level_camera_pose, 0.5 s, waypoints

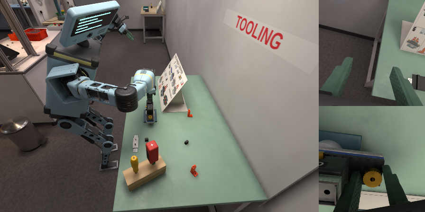R -60 660 815, 0 100 0, -41 0 91, 32. L -226 404 1331, 65 76 6, 9 0 -100, 58. Base. Camera 1590, 1 66 75, 100 -1 0
R485665454500600500459500591032 L444601583565576506509500400058 B500500500

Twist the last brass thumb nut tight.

R485665454500600500415499552017
